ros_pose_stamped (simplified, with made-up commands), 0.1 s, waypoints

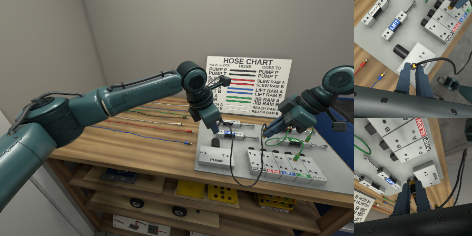R 495 -291 1039, 21 41 -89, -91 41 -2, 11. L 513 -121 1041, 19 -42 -88, -97 -24 -9, 11. Base. Head 0 34. Camera 118 0 1349, 83 0 -56, 0 -100 0
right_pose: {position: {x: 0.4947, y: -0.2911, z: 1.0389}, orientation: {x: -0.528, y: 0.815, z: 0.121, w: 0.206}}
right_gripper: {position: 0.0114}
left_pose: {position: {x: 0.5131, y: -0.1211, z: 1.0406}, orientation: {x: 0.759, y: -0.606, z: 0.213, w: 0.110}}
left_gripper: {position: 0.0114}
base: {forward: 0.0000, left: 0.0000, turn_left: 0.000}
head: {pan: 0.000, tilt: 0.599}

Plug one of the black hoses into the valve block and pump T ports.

right_pose: {position: {x: 0.4991, y: -0.3029, z: 1.0050}, orientation: {x: -0.516, y: 0.805, z: 0.152, w: 0.252}}
right_gripper: {position: 0.0003}
left_pose: {position: {x: 0.5004, y: -0.1524, z: 1.0080}, orientation: {x: 0.776, y: -0.560, z: 0.242, w: 0.160}}
left_gripper: {position: 0.0000}
base: {forward: 0.0001, left: 0.0001, turn_left: 0.000}
head: {pan: -0.008, tilt: 0.603}
